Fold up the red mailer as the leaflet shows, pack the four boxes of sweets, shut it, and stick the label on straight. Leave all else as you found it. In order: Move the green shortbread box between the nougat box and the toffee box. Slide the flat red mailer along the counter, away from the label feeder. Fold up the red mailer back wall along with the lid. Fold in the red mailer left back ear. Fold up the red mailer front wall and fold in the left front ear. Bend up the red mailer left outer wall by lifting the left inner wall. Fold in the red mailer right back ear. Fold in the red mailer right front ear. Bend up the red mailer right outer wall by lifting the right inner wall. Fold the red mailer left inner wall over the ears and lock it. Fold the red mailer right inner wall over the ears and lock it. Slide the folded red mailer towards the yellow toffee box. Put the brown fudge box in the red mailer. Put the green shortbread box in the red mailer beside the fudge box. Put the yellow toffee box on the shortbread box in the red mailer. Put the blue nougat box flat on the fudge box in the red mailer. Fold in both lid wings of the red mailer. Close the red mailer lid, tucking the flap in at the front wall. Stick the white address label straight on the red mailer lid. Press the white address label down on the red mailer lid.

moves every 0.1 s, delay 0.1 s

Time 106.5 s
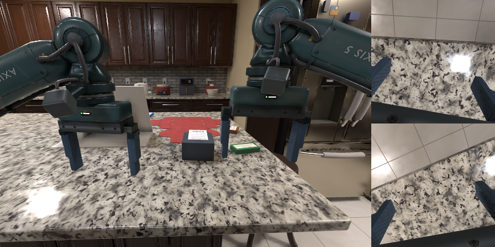C516 R533538318500600500401500513110e592516285 L461544317500600500401500514110e398523297 E508516

hold
R500498500 L500498500
R500494500e500494500 L500494500e500494500
R500488500e500487500 L500488500e500487500
R500482500e500482500 L500482500e500482500
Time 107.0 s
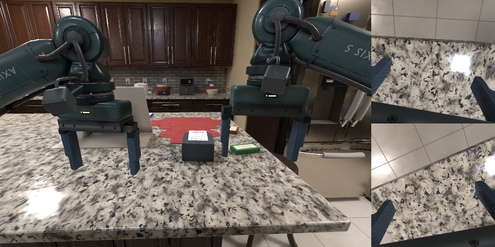C516 R533537318500600500401500513110e592516285 L461543316500600500401500514110e398523297 E508516

R500478500e499479500 L500478500e501479500
R500475500e498477500 L500475500e502478500
R500477500e499479500 L500477500e501479500
R500480500e500480500 L500480500e500480500
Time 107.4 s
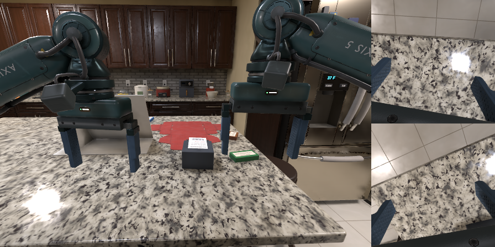C516 R533536319500600500401500513110e592515285 L461542317500600500401500514110e399522297 E508516

R500481500e500480500 L500480500e500480500
R500481500e500481500 L500481500e500481500
R500480500e500481500 L500481500e500481500
R500481500e500481500 L500482500e500481500
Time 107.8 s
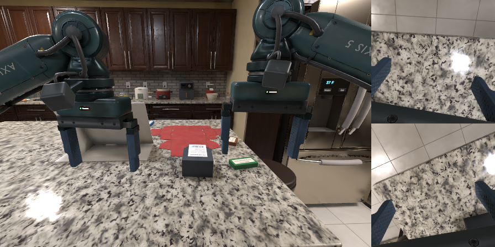C516 R533536318500600500401500513110e592516285 L461542317500600500401500514110e399523297 E508516

R500481500e500481500 L500481500e500481500
R500482500e501482500 L500482500e500481500
R500481500e500480500 L500480500e500480500
R500481500e500480500 L500480500e500480500
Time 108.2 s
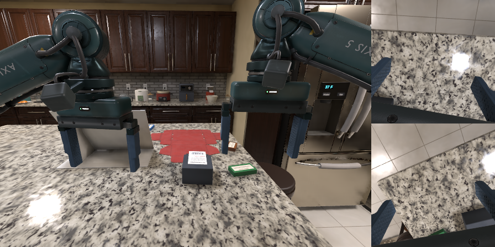C516 R533536318500600500401500513110e592516285 L461542317500600500401500514110e399523297 E508516

R500481500e500481500 L500481500e500481500
R500482500e500482500 L500482500e500482500
R500482500e500482500 L500483500e500482500
R500483500e501482500 L500483500e500482500
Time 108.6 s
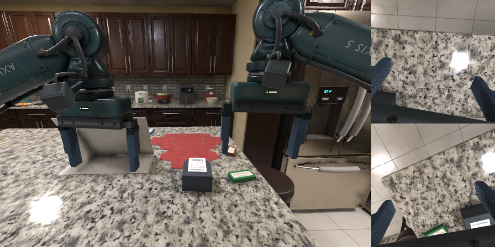C516 R533536318500600500401500513110e592516285 L461542317500600500401500514110e399523297 E508516

R500486500e502484501 L500486500e498483500
R500492500e502489501 L500492500e498488500
hold
hold
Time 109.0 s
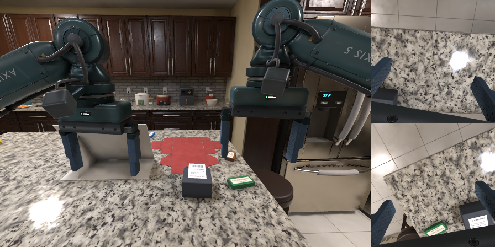C516 R533538318500600500401500513110e592516286 L461544317500600500401500514110e398523297 E508516

hold
hold
hold
E505501
E523504
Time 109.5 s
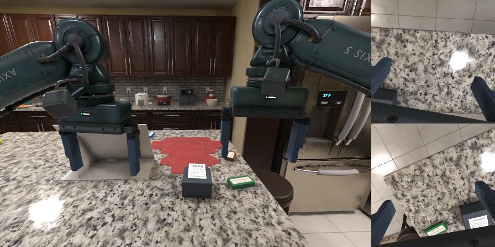C516 R534538318500600500401500513110e593516285 L462544317500600500401500514110e398523297 E508517

E553510
E587516
E616522
E635525
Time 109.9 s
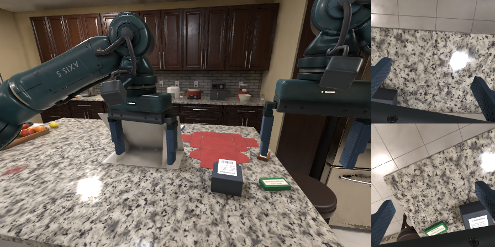C519 R555537308500600500407500537110e604515261 L484543323500600500407500538110e418522320 E522519

E641526
E634525
E615521
E585516
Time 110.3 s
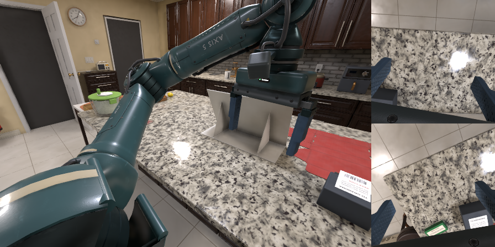C525 R590534263500600500444500583110e605512197 L541540316500600500445500583110e484519350 E557526

E550509
hold
hold
hold
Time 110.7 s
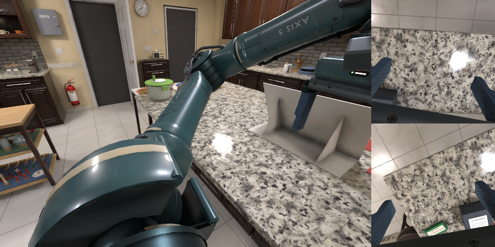C528 R596533242500600500465500594110e595511174 L560539304500600500466500594110e513518351 E570528

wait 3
E498501
E484503
E460508
E429514
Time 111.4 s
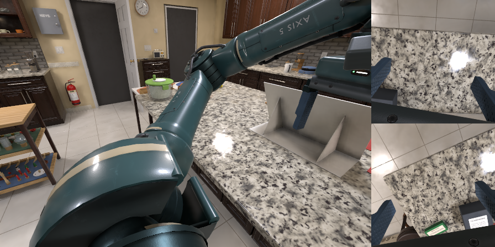C528 R595533245500600500462500592110e596511177 L558539306500600500462500593110e509518351 E568528

E399520
E373524
E354528
E343530
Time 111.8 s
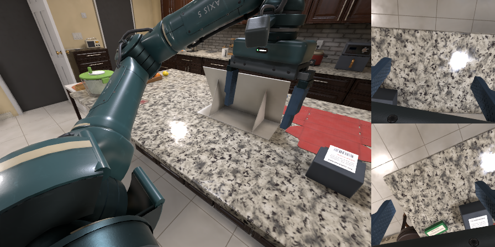C532 R583531278500600500431500572110e608510216 L526538322500600500432500573110e464516347 E547532

E341531
E349529
E364526
E388522
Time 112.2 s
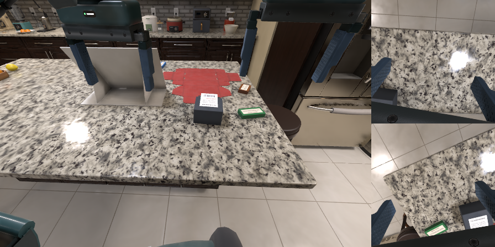C540 R533529321500600500401500512110e592507288 L461535318500600500401500513110e398514298 E508540

E417516
E450510
hold
hold
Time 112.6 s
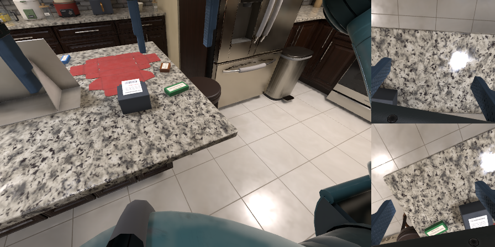C544 R493527327500600500404500471110e561505321 L428533296500600500404500472110e379512252 E484545

hold
hold
hold
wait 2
B508499505
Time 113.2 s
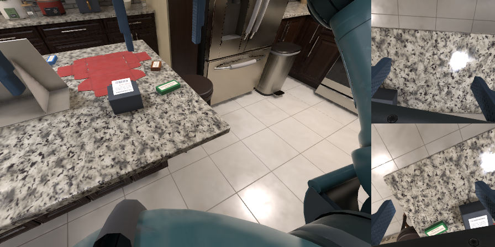C545 R490527327500600500405500468110e558505323 L426533294500600500405500469110e378512248 E482545

B521497515
B536494525
B548492532
B554492536
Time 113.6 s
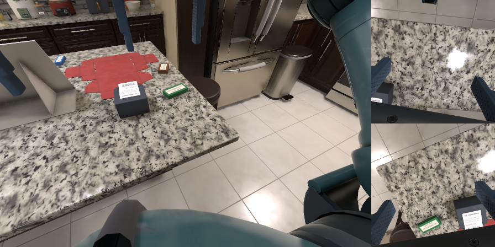C545 R490527327500600500405500468110e559505320 L426533294500600500405500469110e379512247 E482545

B553493535
B546494531
B534495524
L501499498 B519497514
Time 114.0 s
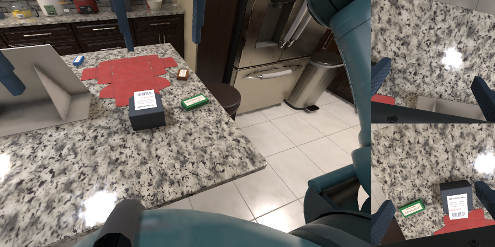C545 R490527327500600500405500468110e559505320 L426533293500600500405500469110e379512246 E482545

hold
hold
hold
hold
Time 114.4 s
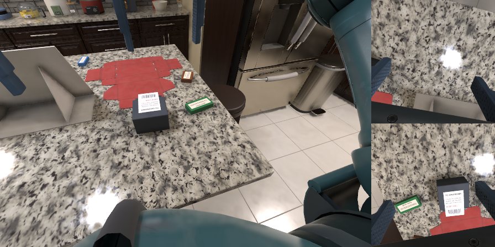C545 R490527327500600500405500468110e558505323 L426533294500600500405500469110e378512248 E482545

hold
hold
hold
R505520516500513499500e513497497
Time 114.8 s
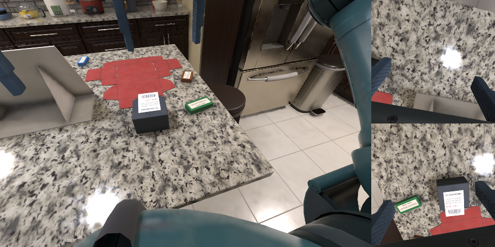C545 R490527327500600500405500468110e558505323 L426533294500600500405500469110e378512248 E482545

R511540533501526499497e523493494
R514548540501530499500e522495494
R514547540501530500496e514505500
R513546539502530500500e509514506
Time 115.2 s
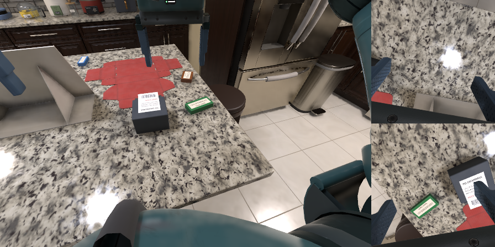C545 R495543340502600500400502504104e564503321 L426533294500600500405500469110e378512248 E482545

R513547539502530499500
R514547539502530499500
R514547539502530499497
R513547538502530500500
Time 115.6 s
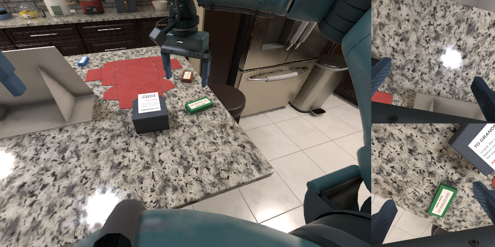C545 R502567360504600502416503553101e567514325 L426533294500600500405500469110e378512248 E482545

R512547538503530500500
R513547539503530499500
R512543536503528499500
R507527522502517500500
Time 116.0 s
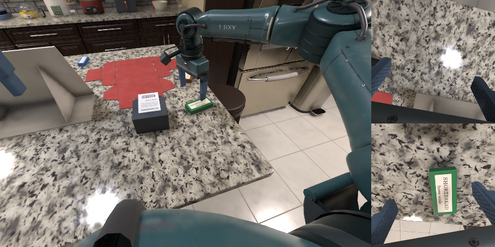C545 R507585374506600502443501582101e565521328 L426533294500600500405500469110e378512248 E482545

R502509508
hold
R499499499501500500500
hold
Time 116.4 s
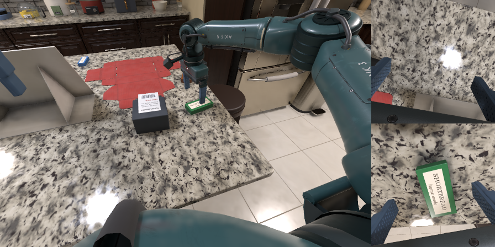C545 R508590378506600503451500587101e563525329 L426533294500600500405500469110e378512248 E482545

hold
R508513507500499500488e501503500
R516526512500499500481
R515530511
